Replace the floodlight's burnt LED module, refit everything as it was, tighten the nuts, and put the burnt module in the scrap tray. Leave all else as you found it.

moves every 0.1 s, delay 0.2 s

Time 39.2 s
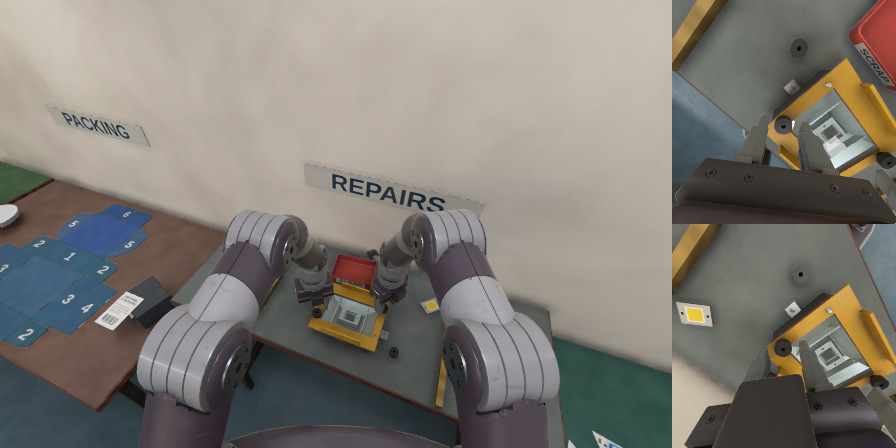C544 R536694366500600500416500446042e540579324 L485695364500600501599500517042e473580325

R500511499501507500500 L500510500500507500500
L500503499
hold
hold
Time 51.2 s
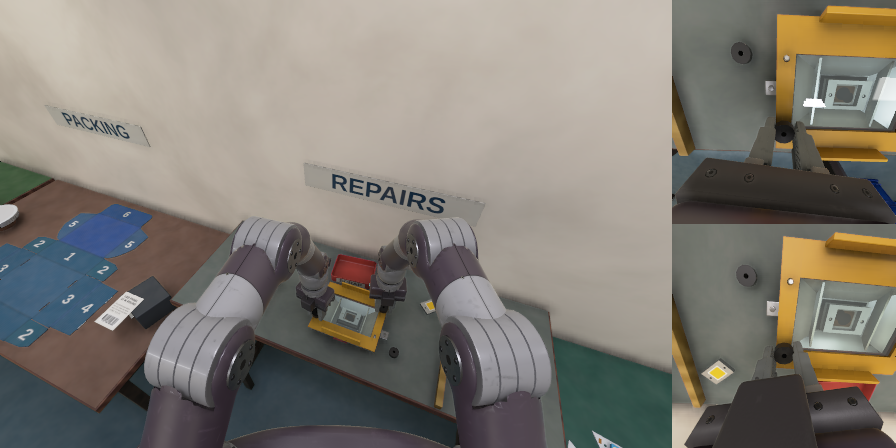C544 R536700367500600499401500512026e539585326 L486701363500600499586499449026e473585326

R499500499501550500506 L499500499501550501507
R499500499501558500500 L499500499501558501500
R500499499501559501500 L500499499501559501500
R500499498500559501500 L500498499501558501500
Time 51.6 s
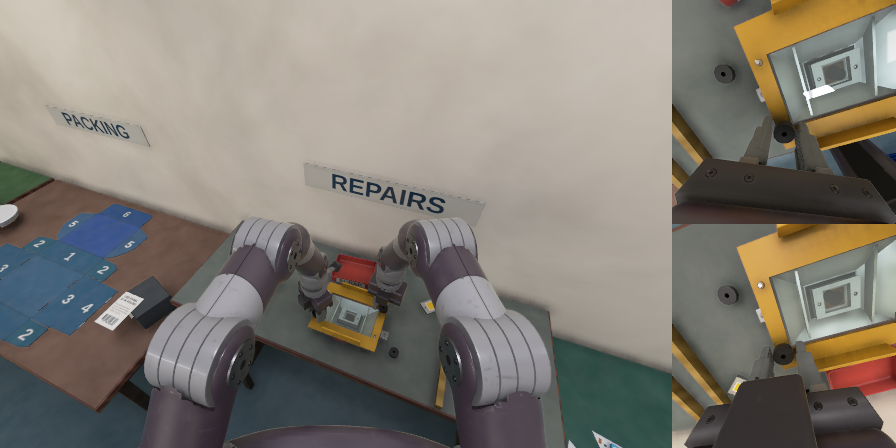C544 R535700367500600500418500557032e539585326 L486701363500600500553499415033e474585326

R500499498500558501500 L500499499500558501500
R500499499500558500500 L500499499500559501500
R500499499500559500500 L500499499500558500500
R499499499500559501500 L499499499500558500500
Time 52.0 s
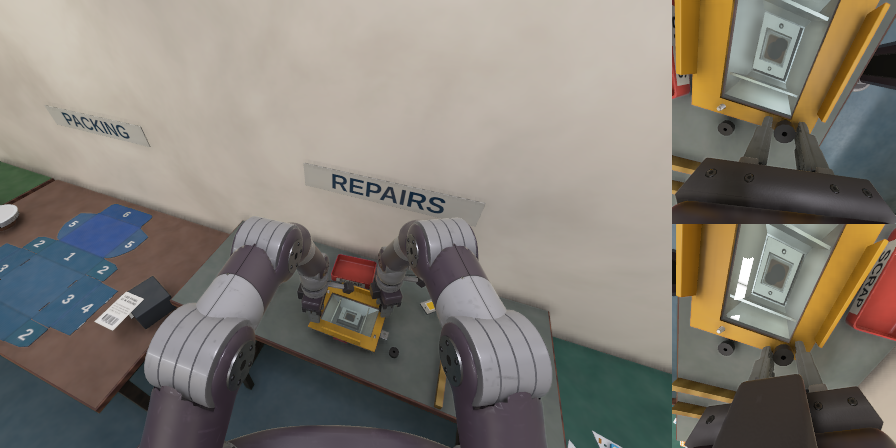C544 R535700367500600500494500600032e539585326 L486701363500600500466500406033e474585326

R499499499500558501500 L499499498500559501500
R500499499500558501500 L500499498500558501500
R500499498500558501500 L500500499500558501500
R500499498500558500500 L500500499500559501500
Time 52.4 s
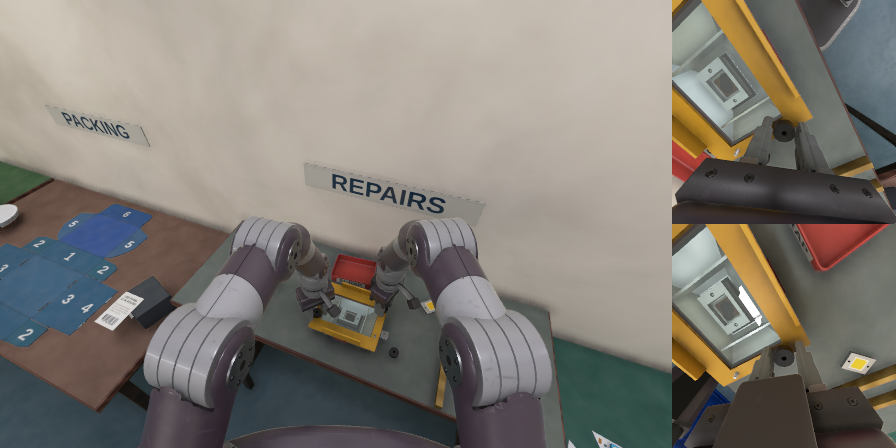C544 R535700367500600500574500567032e539585326 L486701363500600500405500468033e474584326

R500499499500558500500 L500499499500559501500
R500499499500559501500 L499499499500558501500
R500499499500559501500 L499499499500558501500
R500499499500558501500 L500499499500558501500
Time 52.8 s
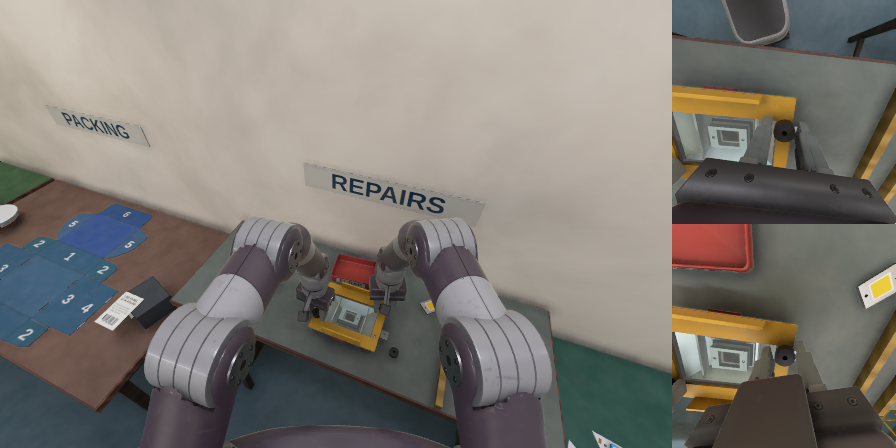C544 R536700367500600500599500484032e539585326 L486701363500600500416500555033e474584326

R500499499500558501500 L500499499500558501500
R500499499500559500500 L500499499500559500500
R500499499500559500500 L500499498500559500500
R499500499501558500500 L499499498500558501500
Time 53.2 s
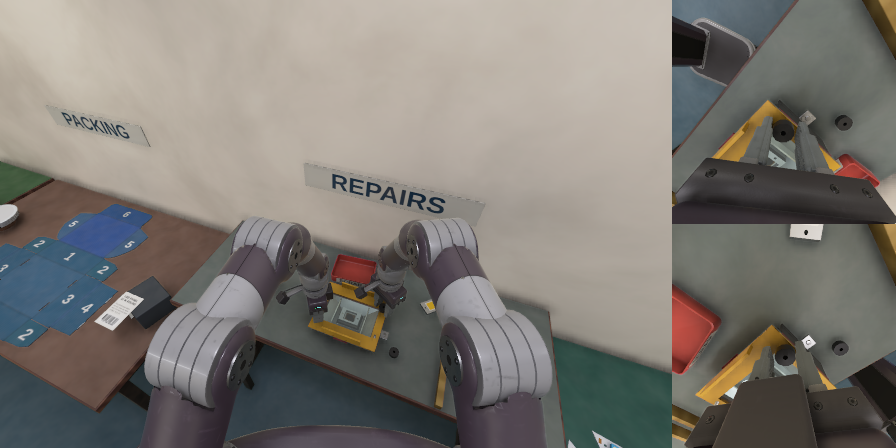C544 R536700367500600500548500412032e539585326 L486701363500600500490500600033e474584326

R499499499501558500500 L500499499500558501500
R500499499500558501500 L500499499500558501500
R500499499500558501500 L500499499501558501500
R500499499501559500500 L500499499501559500500
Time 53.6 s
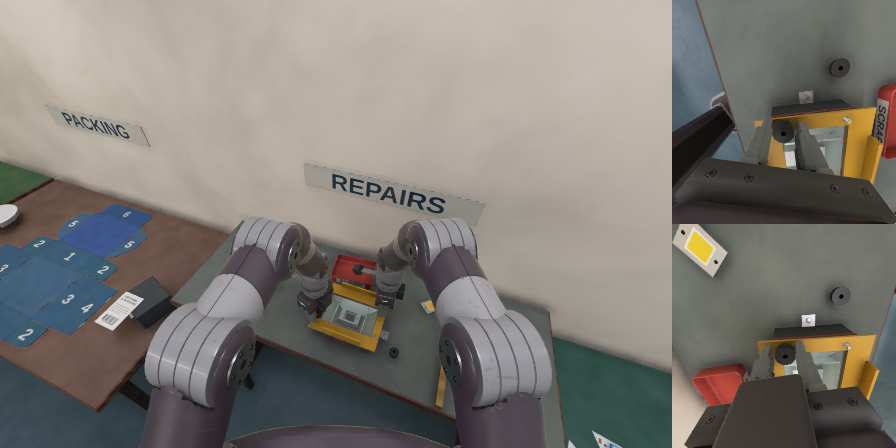C544 R535700367500600500462500408032e539585326 L486701363500600500572500569033e474585326

R500499498501555500500 L500499499500555500500
R499499498500533501500 L499499499500533500500
R499499499500511500500 L499499499500511500500
hold
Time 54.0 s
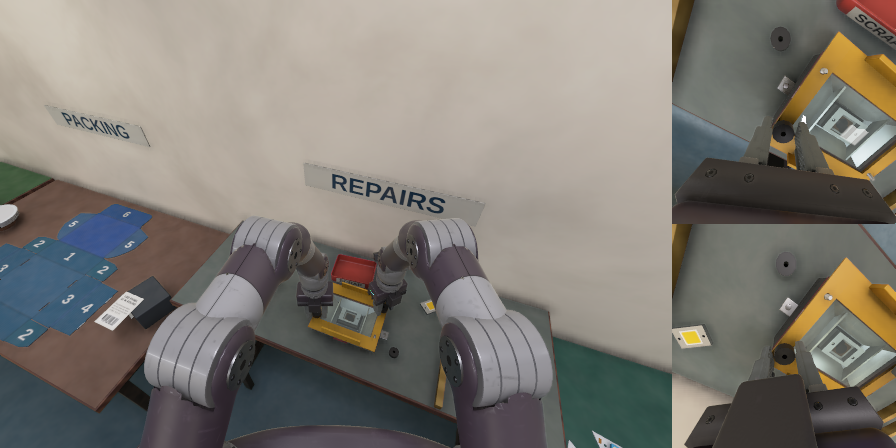C544 R536700367500600500406500465032e539585326 L486701363500600500600500494033e474584326

R500499499
R500499499500499500467 L500499499500499500467
hold
hold
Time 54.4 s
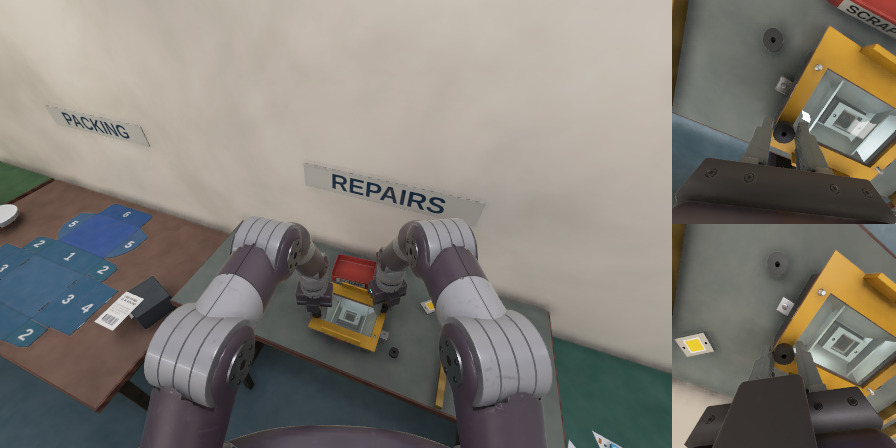C544 R535700367500600500405500469032e539585326 L486701363500600500600500490033e474584326

hold
R500499499500496500500 L500499499500496500500
R500499499500475500500 L500499499500475500500
R500499499500453500500 L500499499500453500500
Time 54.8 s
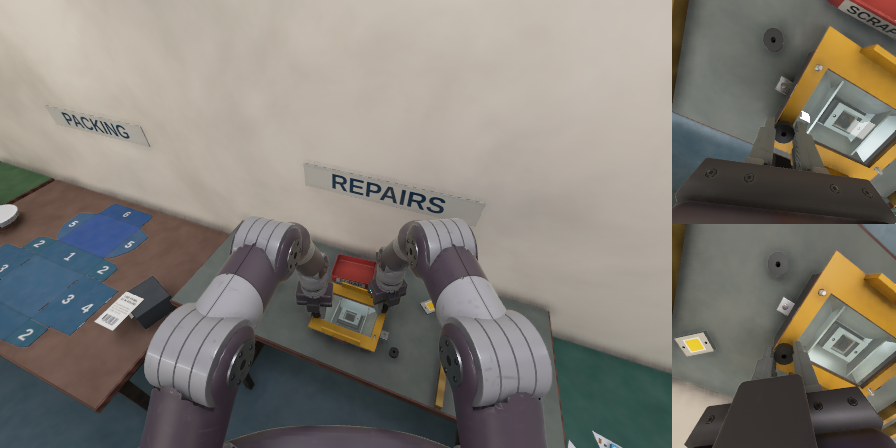C544 R535700367500600500405500469027e539585326 L486701363500600500600500491026e474584326

R500499499500444499500 L500499499500444499500
R501499499500442499500 L500499499500442499500
R501499499500441499500 L501500499500441499500
R501499500500441499500 L501500499500441499500
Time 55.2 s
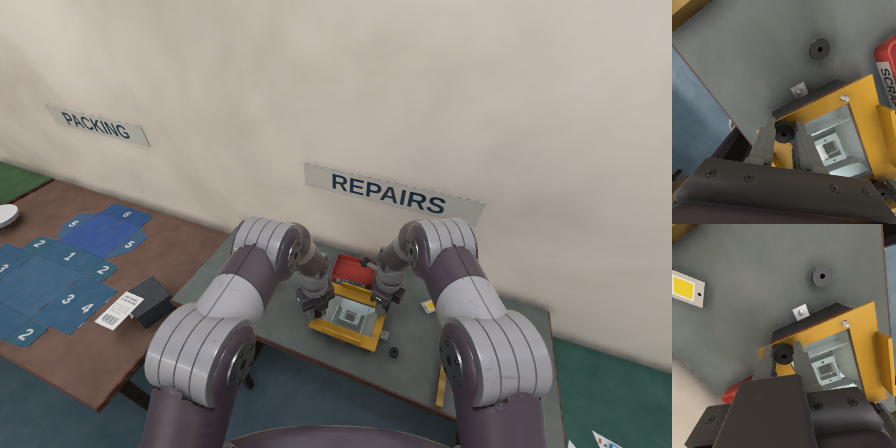C544 R535700367500600500439500421027e539585326 L486701364500600500588500548026e474584326

R501499500500442499500 L501500499501442499500
R501499500501442499500 L501500499501442498500
R501499501501441499500 L501500499501441498500
R501499501501441498500 L501500500501441499500
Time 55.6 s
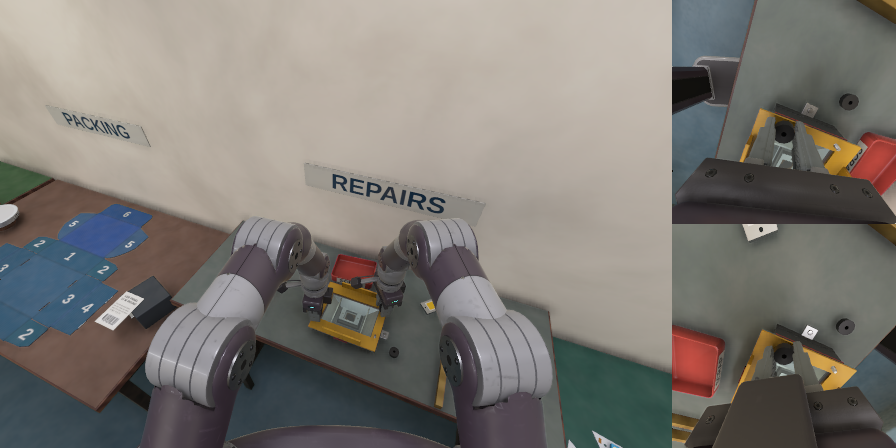C544 R535700367499600499534500406027e540586326 L486701364499600500506501600026e474585326

R501499501501442499500 L501500500501442499500
R501499502501441499500 L501500500502441499500
R500499502501441499500 L501500500502441499500
R500499502502442499500 L501500501502442499500
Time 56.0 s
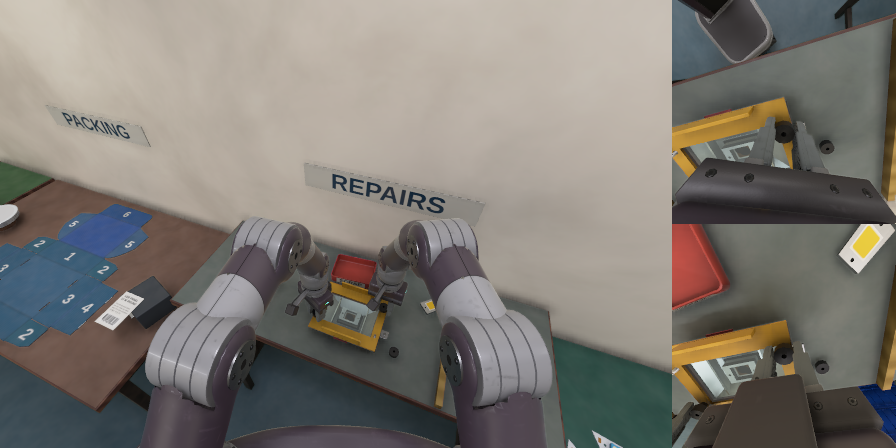C543 R536700367499600499591500458027e540586327 L486701364499600499433500575026e474585327

R500499502502442499500 L501500501502442499500
R499499502501441499500 L500500501502441499500
R499500502501441499500 L500500501502441499500
R499500502502441499500 L500500501502442499500
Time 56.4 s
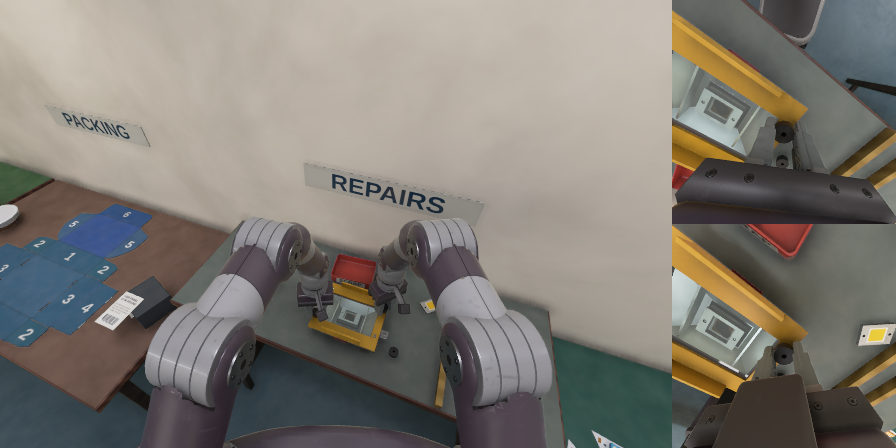C543 R536700367500600499584501555027e539586327 L486701363499600499402499483026e474585327

R498500501502441499500 L500500501502442499500
R498500501502442500500 L500500501502441499500
R498500501502442500500 L499500500502441499500
R498500500502441500500 L499500500502442499500
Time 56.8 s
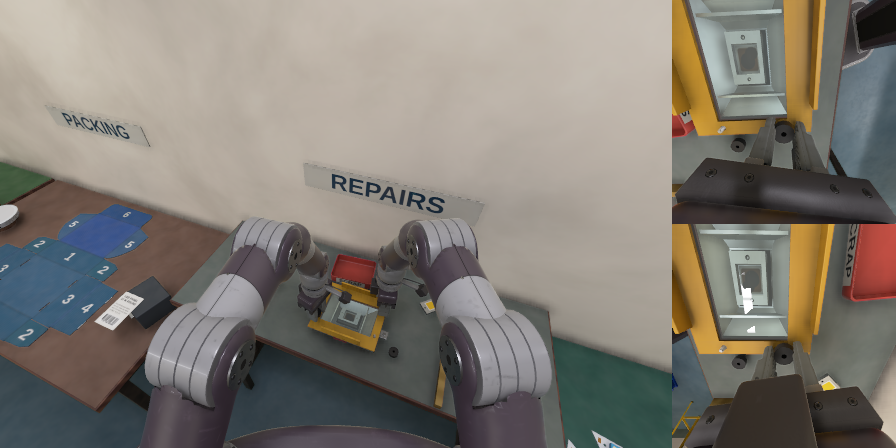C544 R536700367500600499509501600027e539586327 L486701363500600499452499412026e473585326

R498500500501441500500 L499500500502442500500
R498500500501442500500 L499500500502441500500
R498500499501442500500 L499500500502441500500
R499500499501445500500 L499500499502446500500
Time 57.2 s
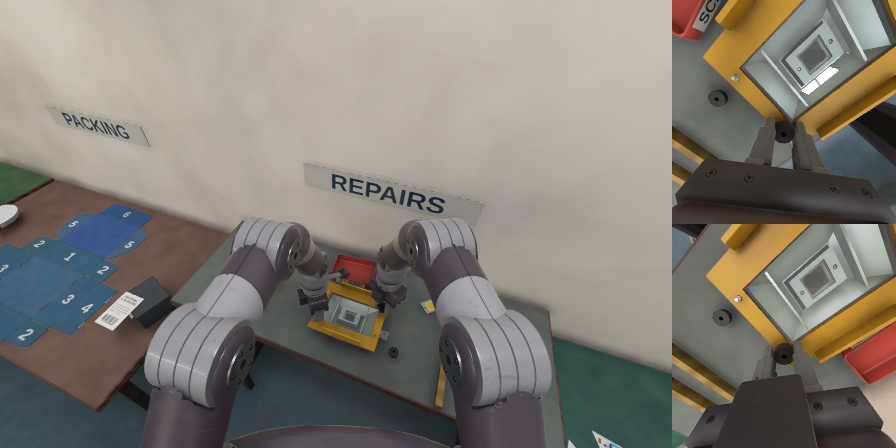C544 R536700367500600499436501577027e539586326 L486701363500600499528499404026e473585326

R499500499501466500500 L499500499502467500500
R499500499501488500500 L499500499501489501500
L499500499501498501500
hold
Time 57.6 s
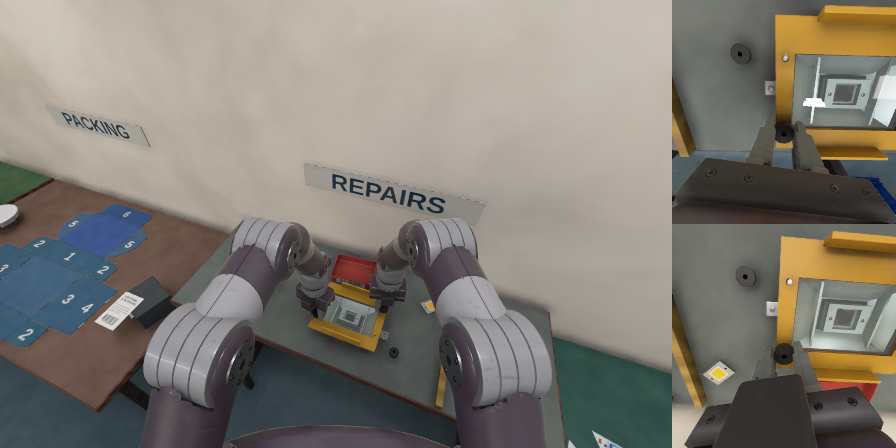C544 R536700367500600499401501512027e539585326 L486700363500600499586499449026e473585326

R499500499501505500510 L499500499501504501510
R499500499501526501506 L499500499501525501507
R500500499501547501500 L499500499501548501500
R500499499501556500500 L500499499501557501500
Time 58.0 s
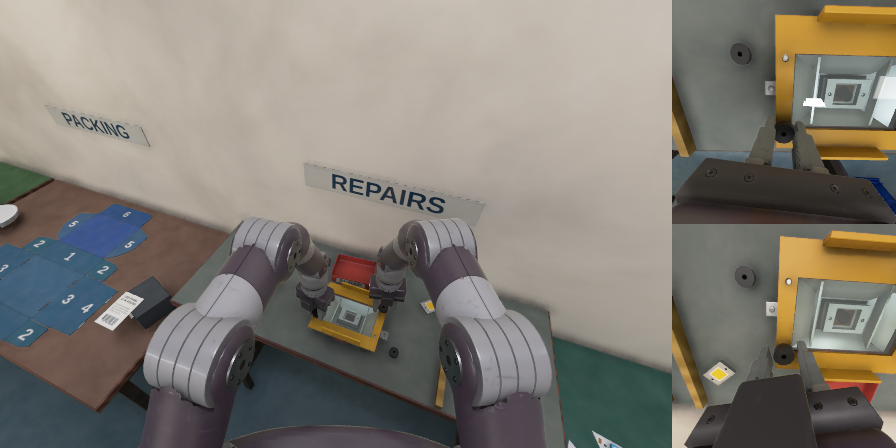C544 R535700367500600499402500520035e539585326 L486701363500600499582499443035e473585326

R500498499500558500500 L500499499501559501500
R500499499500559501500 L500499499500559500500
R500499499500559501500 L500499499500558500500
R499499499500558500500 L500499499500558501500
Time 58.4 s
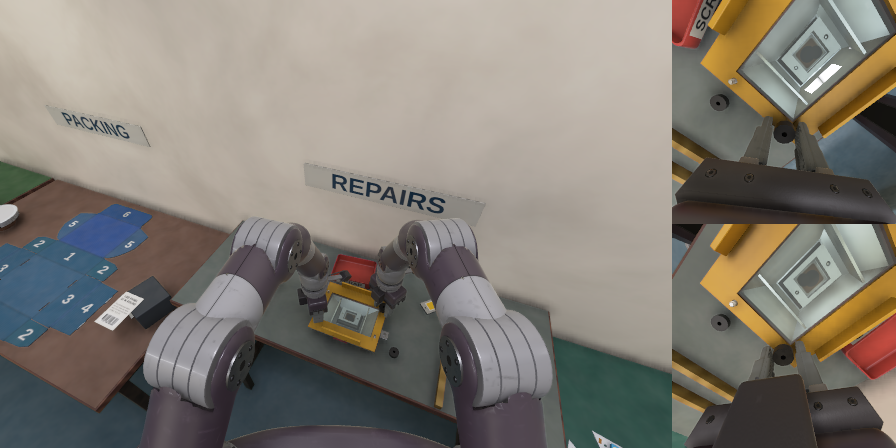C544 R536700367500600500451500587033e539585326 L486701363500600500510500400033e474584326

R499499499500558500500 L500499499500558501500
R500499499500559501500 L499500499500559501500
R500499499500559501500 L499500499500559501500
R500499499500558500500 L500499498500558500500
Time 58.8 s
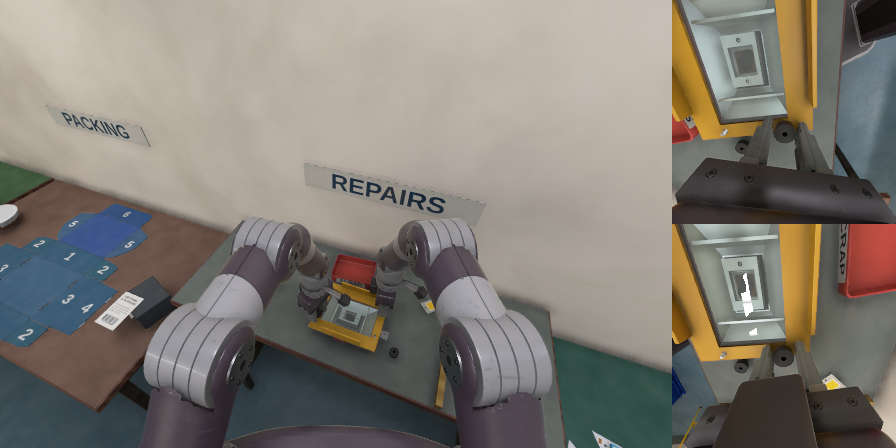C544 R535700367500600500538500593033e539586326 L486701363500600500429500430033e474585326

R500499499500558500500 L500499499500558500500
R500499499500558501500 L499499499500558501500
R500499498501558501500 L500499499500558501500
R500499499500559500500 L500499499500559501500
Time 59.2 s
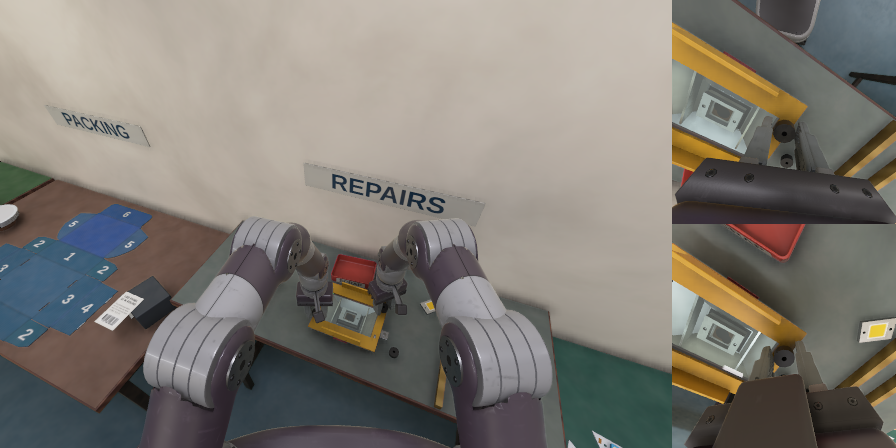C544 R536700367500600500592500539033e539586326 L486701363500600500400500501033e474585326

R499499499500559501500 L500499498500559501500
R499499499500558501500 L500499499500558501500
R500499498500558500500 L500499499500558501500
R500499499500559500500 L499499499500558500500
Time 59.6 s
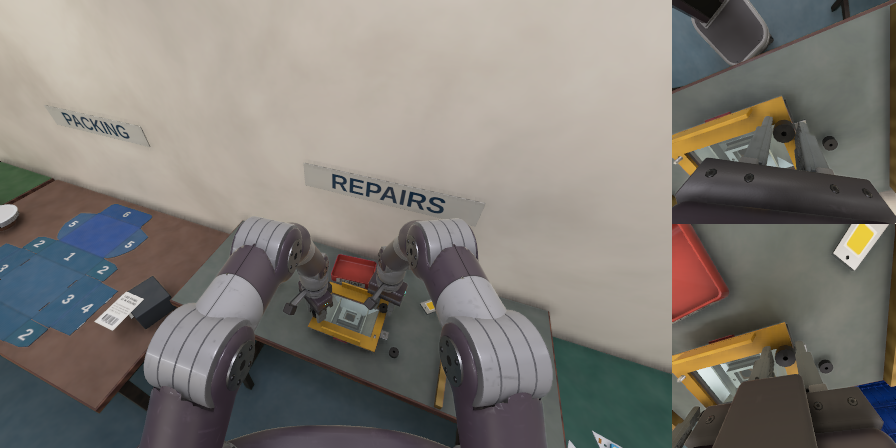C544 R535700367500600500582500442033e539585326 L486701363500600500448500586033e474585326

R500499499501558501500 L499499499500558500500
R500499499501558501500 L500499499501559501500
R500499499500559501500 L500499498501559501500
R500499498500559501500 L500499498500558501500
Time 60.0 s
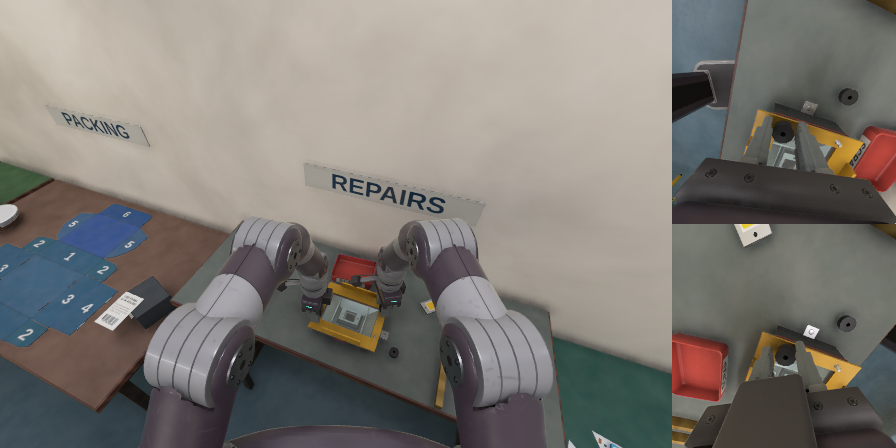C544 R536700367500600500506500400033e539585326 L486701363500600500534500594033e474585326

R500499499500558500500 L500500499500558501500
R499500499500558500500 L500500499500558500500
R499500499500554500500 L499499499500554500500
R500499499500533500500 L499499499500534501500
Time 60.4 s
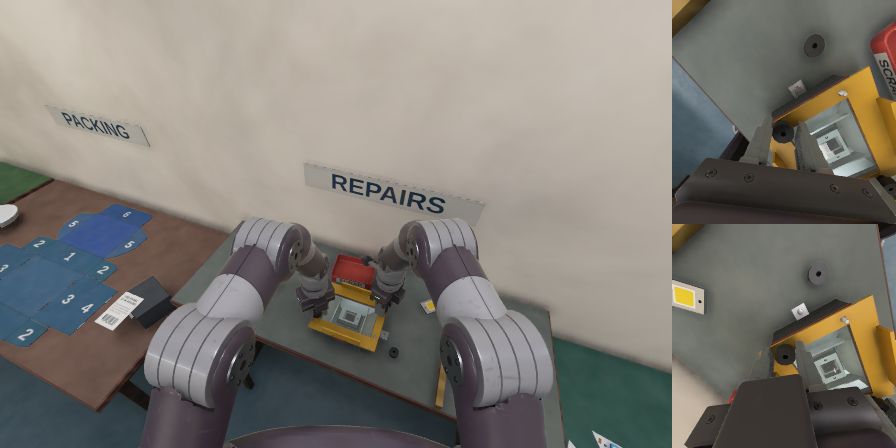C544 R536700367500600500425500434033e539585326 L486701363500600500595500531033e474584326

R500498499501511500500
R500499499501502500500
L500499499500500499500
hold
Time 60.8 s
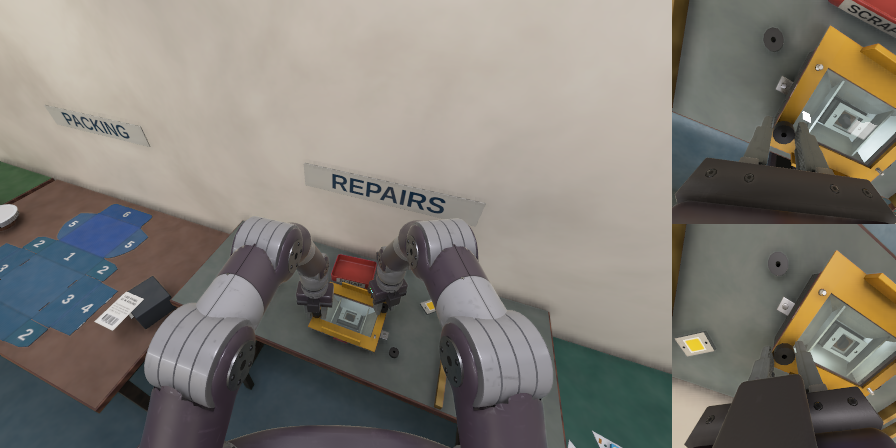C544 R536700367500600500405500469033e539585326 L486701363500600500600501491033e474585326

hold
R500499499500500500467 L500499499500500500467
hold
hold
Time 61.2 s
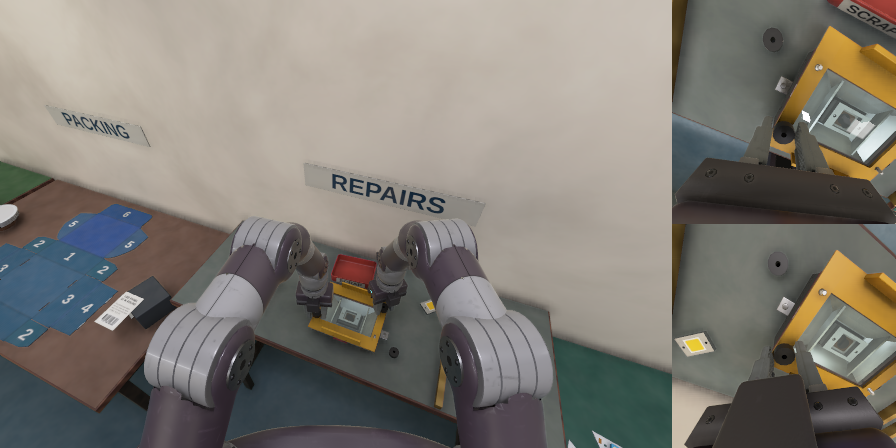C544 R536700367500600500405500469033e539586326 L486701363500600500600500490033e474585326

hold
R500499499500496500500 L500499498500495500500
R500499499500475500500 L500499498500475500500
R500498499500452500500 L500499498500453500500
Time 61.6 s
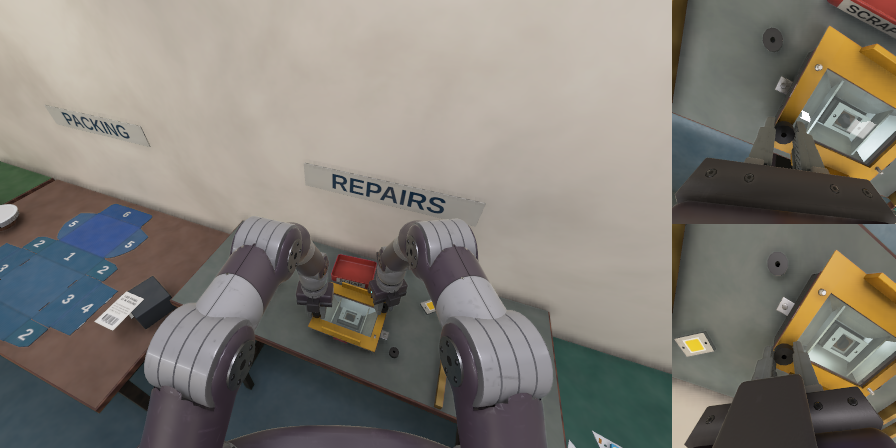C544 R536700367500600500405500469027e539586326 L486701363500600500600500491026e474585326

R500498499500443499500 L500499498500443500500
R501498499500442499500 L500499498500442499500
R501498499500442499500 L501499499500442499500
R501498500500441499500 L501498499500442499500
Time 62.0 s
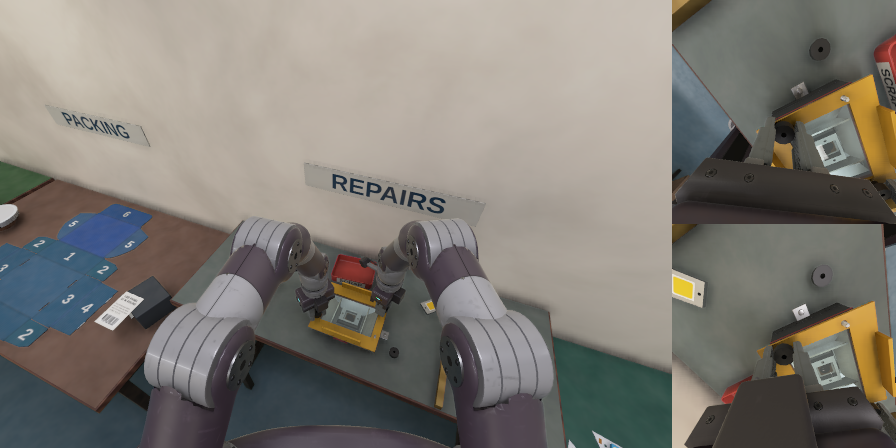C544 R535700367500600500439500421027e540585326 L486701363500600500587500549026e474585326

R501498500500441498500 L501498499501441499500
R501498500501442498500 L501498499501441499500
R501498501501441499500 L501498499501442499500
R501498501501441499500 L501498500501442499500
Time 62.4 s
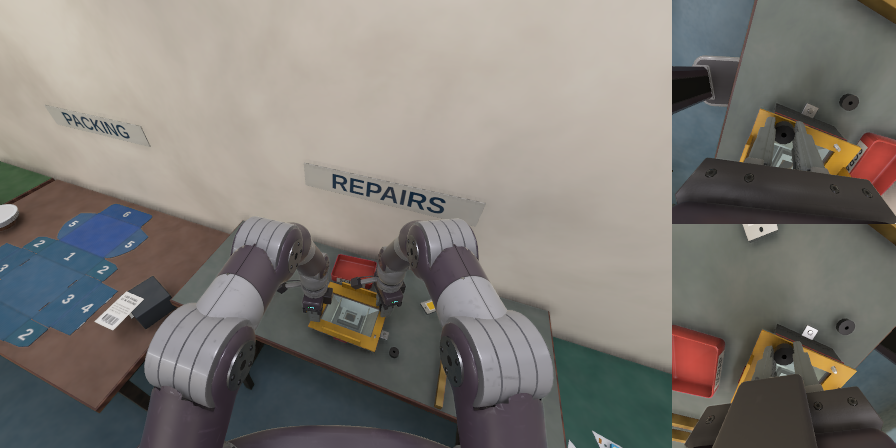C544 R535700367500600500535500406027e540585326 L486701363499600499505501600026e474585326

R501498501501442499500 L501498500502441499500
R501498502501442499500 L501498500502441499500
R500498502501441499500 L501498500502441499500
R500498502502441499500 L501498501502442499500
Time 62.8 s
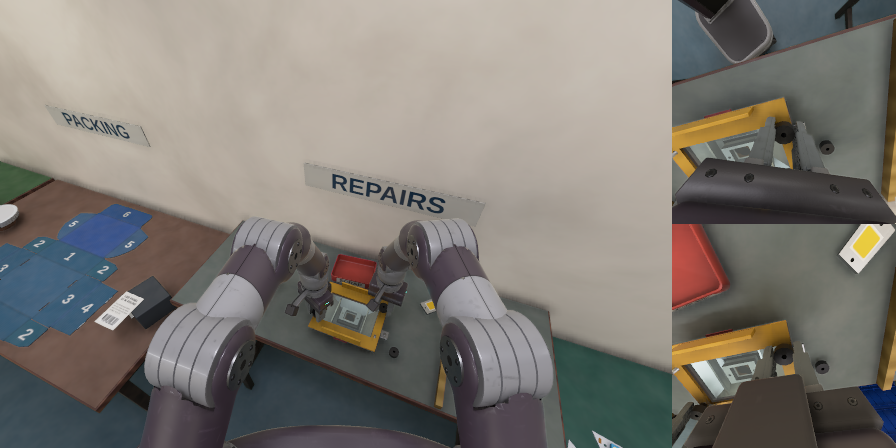C544 R536700366499600499595500469027e540585326 L486701363499600499425500566026e474585326

R500498502502441499500 L501498501502442499500
R499498502502442499500 L500498501502441499500
R499498502502442499500 L500498501502441500500
R499497502502441499500 L500498501502442500500
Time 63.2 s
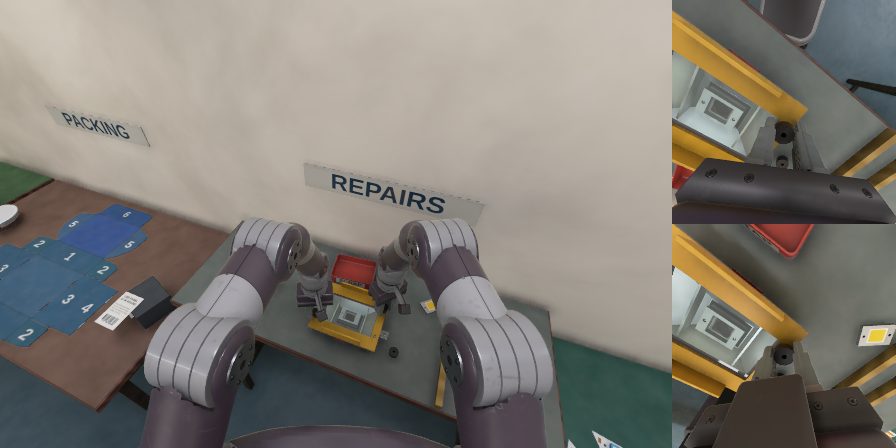C544 R536700367500600499583501555027e539586326 L486701363500600499402500483026e473585326

R498497501502441499500 L500498501502442500500
R498498501501442500500 L499498500501442499500
R498499501500442500500 L499499500500441499500
R498499500500442500500 L499499500500441499500
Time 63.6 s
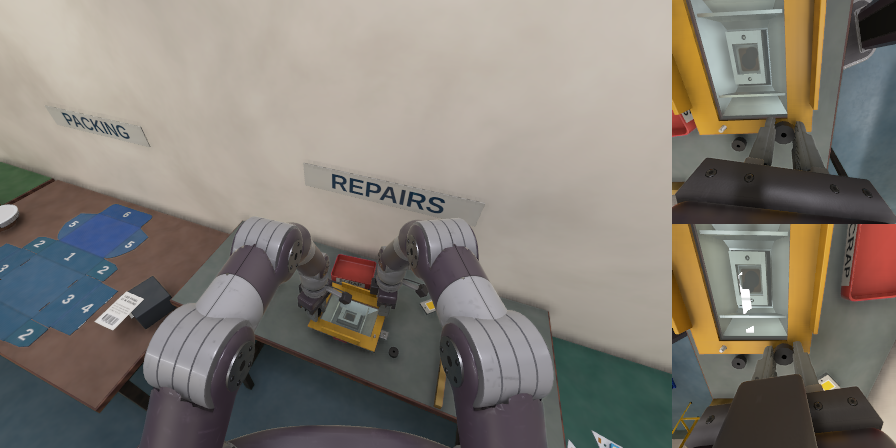C544 R536699367501600500509500600027e539585326 L486700364500600500452500412026e474584326

R498499500501441500500 L499499500501442499500
R498499499501441500500 L499499499501442500500
R499498499500442499500 L499499499500442500500
R499498499500446499500 L499499499500446499500
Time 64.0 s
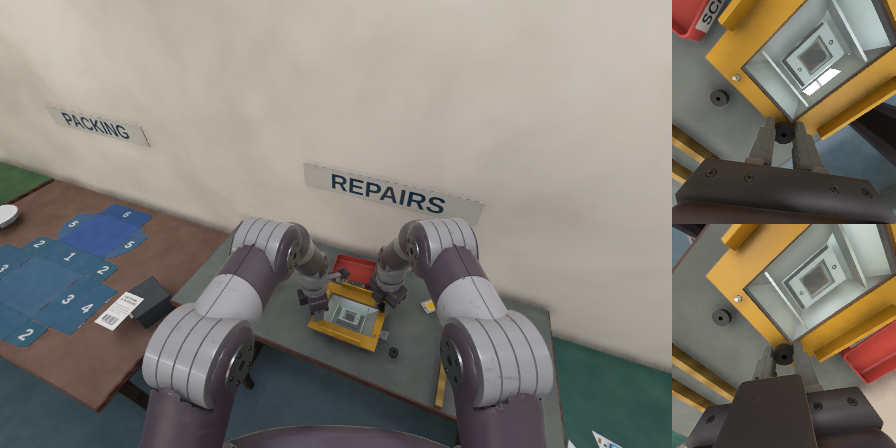C544 R536699367500600500436500576027e539585326 L486700363500600500529500404026e473584326

R499499499500466500500 L499499499500466499500
L499499499
hold
R500499499500500500500
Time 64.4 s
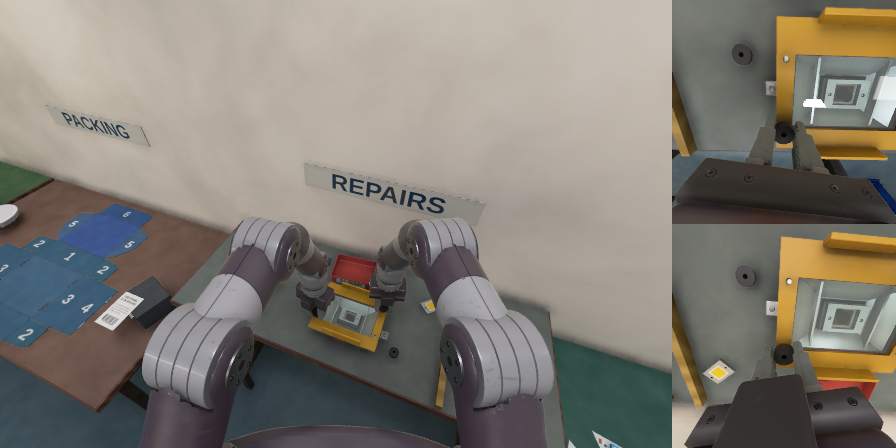C544 R536699367500600500401500512027e539585326 L486700363501600500586500449026e473584325

hold
R500498499500501500500 L500498499
R500490498500508500500 L500491499500506500500
R502483497500517500500 L497484499500514501500
R513485494500531500500 L487485502500526501500
R524492491500544501500 L476490506500538500500
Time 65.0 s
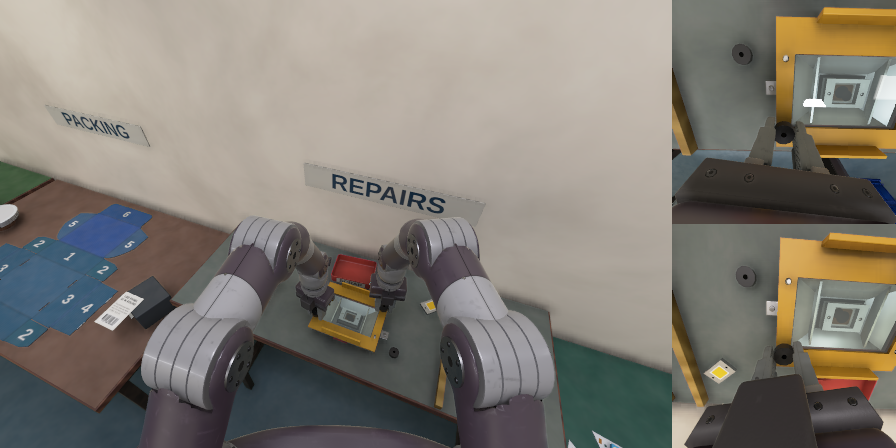C544 R536697367500600500401500517027e539584325 L486699363500600500584500446026e473583325

R529498489500549501500 L470497509500543500500
R529503490500550500500 L470504509500545501500
R520515493500550500500 L479516506500546501500
R510525496500550500500 L490527502500545501500
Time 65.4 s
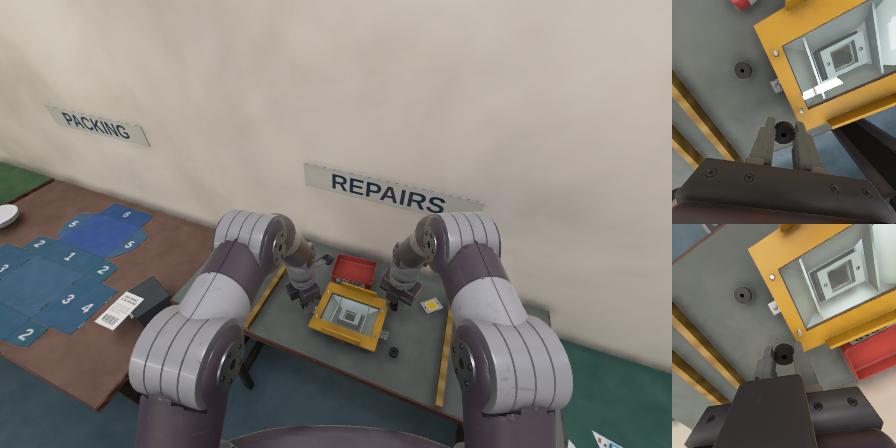C544 R544694364499600500429499570027e545579323 L477695367501600500546500411026e467580326

R504532498500550500500 L496534501501545501500
R501533499500548500500 L499534500501543501500
R499528499500540500500 L500527499500533500500
R499521499501531500500 L500519498500523500500
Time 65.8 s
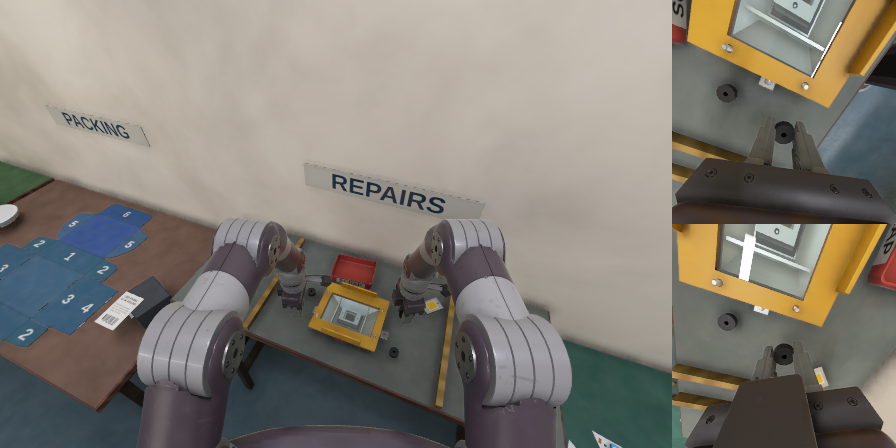C544 R550704362500600500498500600027e549586326 L471706368500600500478500402026e465589330

R500513498501518500500 L500511498501513500500
R500507498 L500506498
R500503499500501500500
hold
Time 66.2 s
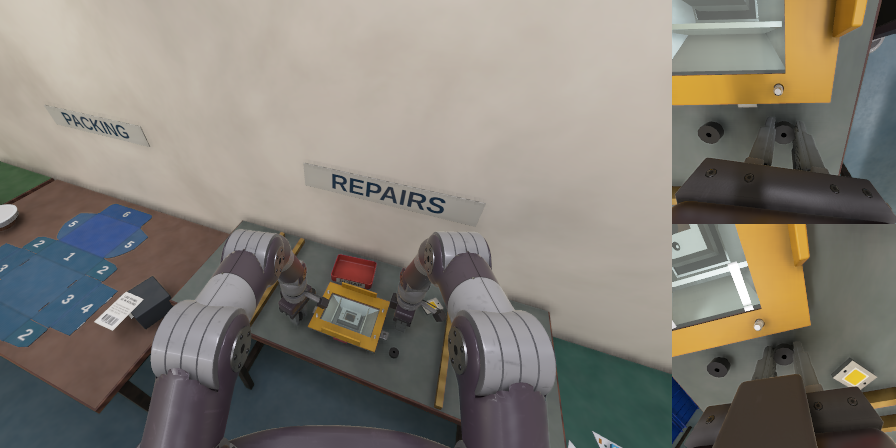C544 R550714362500600500544500590027e549595328 L471715368500600500443500418026e465597332

hold
hold
hold
L500500500
L500500501
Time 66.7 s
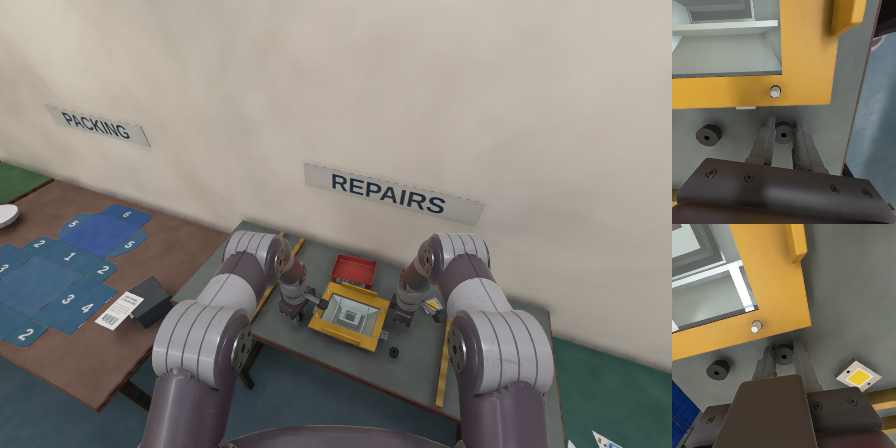C544 R550715362500600500545500589027e549596329 L471716368500600500443500418026e465598332

hold
hold
hold
R500499499500500500500
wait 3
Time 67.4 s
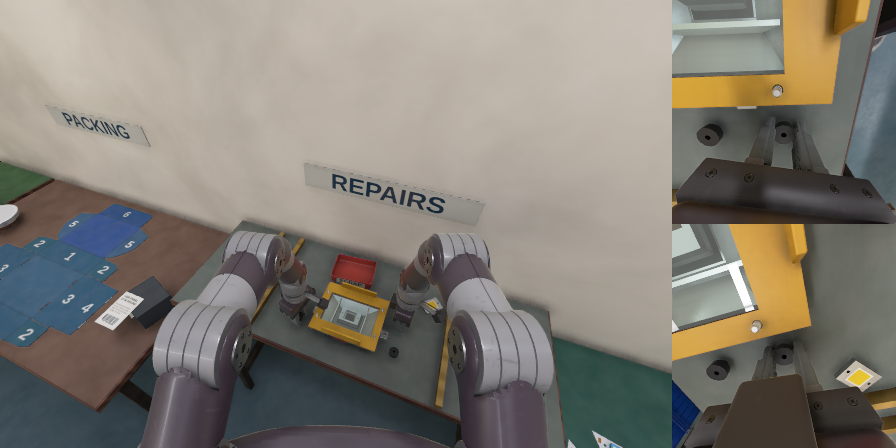C544 R550715362500600500545500589027e549596329 L471716369500600500443500418026e465598333

R500499500500500500515 L500500499500500500515
hold
hold
hold
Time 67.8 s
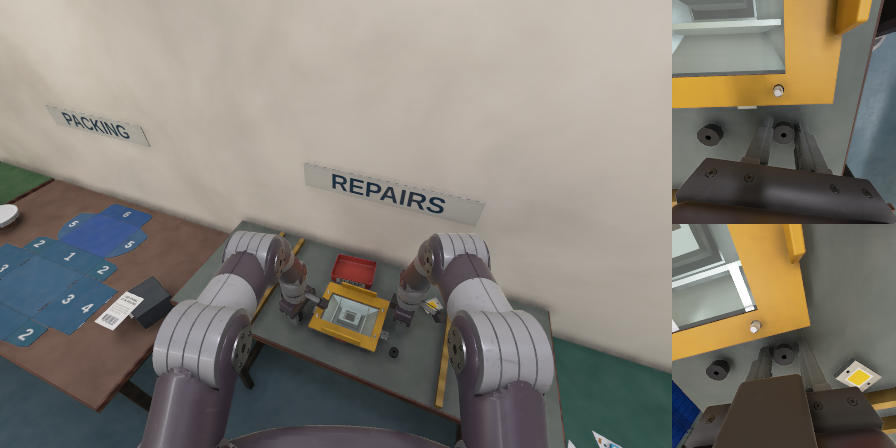C544 R550715362500600500545500589038e549596329 L471716369500600500443500418031e465598332

R499496498 L499495498500500500514
R499489498 L499484498
R499480498 L499474496502501500500
R500469498 L497465492506504500500
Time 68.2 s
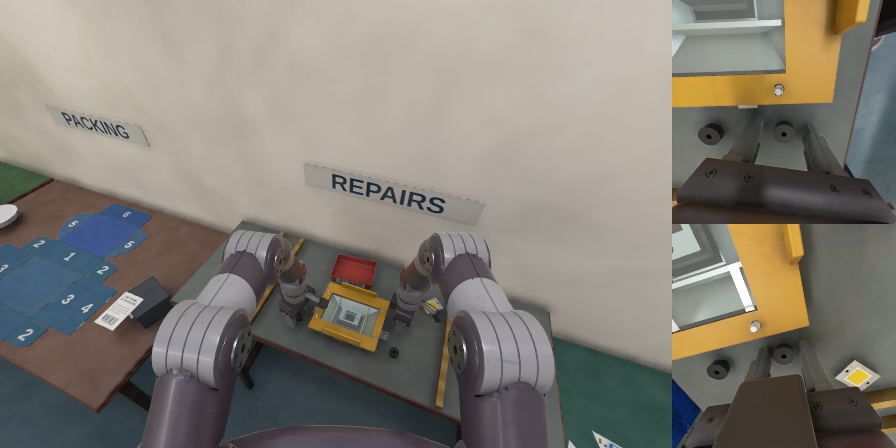C544 R550714362500600500545500589042e549595328 L471715368500600500443500418055e465598332

R499463497501499500508 L494465485511509499500
R495465491500497500500 L491477476518515499500
R492473486500495500500e497486493 L493488471524520499500e494477478
R491485485500495500500e495486491 L500493472525523501500e497490482
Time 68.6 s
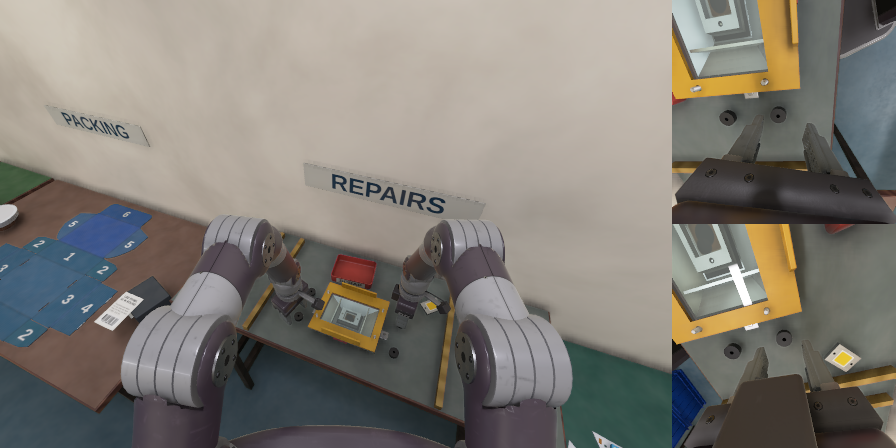C544 R550700361500600501544499590050e548585324 L469701364501599513435511425055e463583326

R492495488500496500500 L507495477525523503500e503503486
R496500494499497500500 L514497482525523504500e507512491
L519498485525523506500
L522499486525524508500
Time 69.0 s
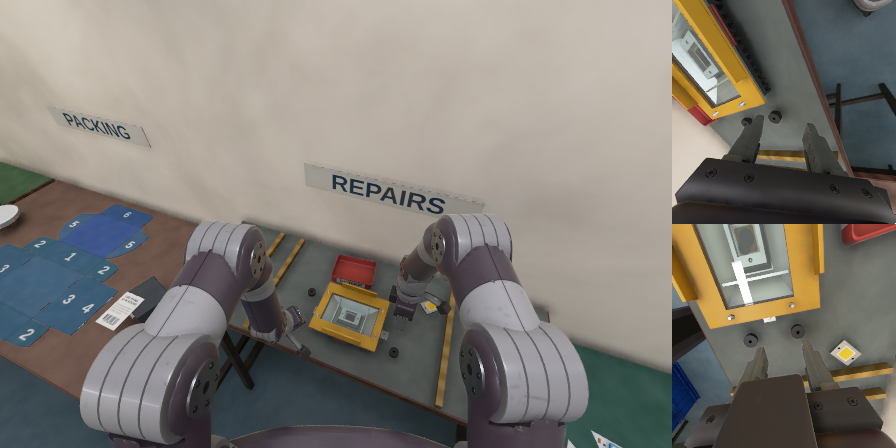C543 R547695357500600501538499593050e547578321 L470698353510587547414532460055e463578318

L523500488526527512500
L523501490527530520500
L523501492528531526500
L523502494529529530500
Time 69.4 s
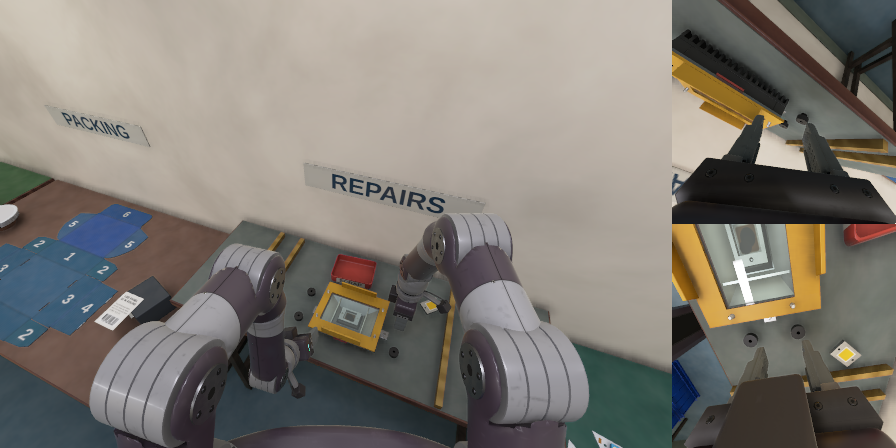C544 R546695356500600500537500593050e546577320 L479698347522567571403522509055e468588315

L523503495530527532500
L523503495531524533500
L522503495532521534500
L521503496533518535500
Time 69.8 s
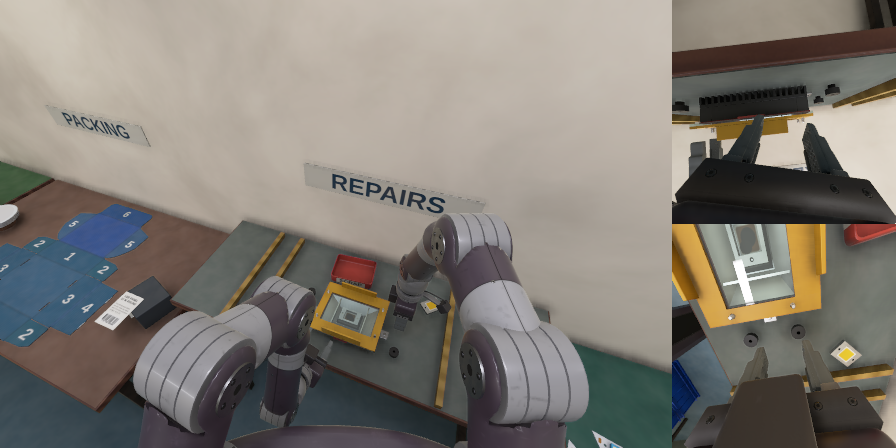C544 R546695356500600500537500593050e546577321 L489699345530544584419464547055e478604311

L519503497534514536500
L516503498533509537500
L514503498530505534500
L510502499524503525500
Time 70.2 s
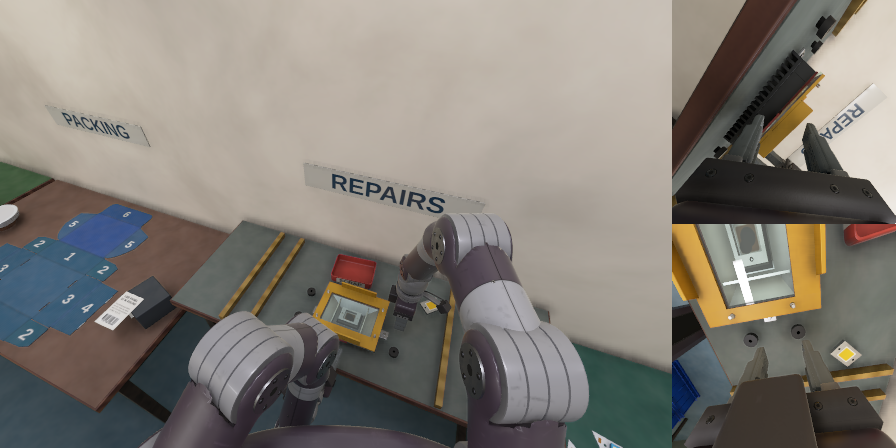C544 R546695356500600500537500593050e546577321 L496700344536520591460415535055e487622305

L505501499515502516500
L502501499507501507500
L500500499502500502500
hold
